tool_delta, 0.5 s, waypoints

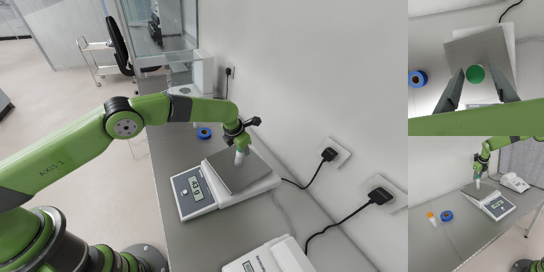R 151 487 443, 37 91 20, 49 0 -87, 52. Camera 669, 0 69 73, 100 0 0

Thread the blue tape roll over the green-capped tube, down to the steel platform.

R462452436505510492552
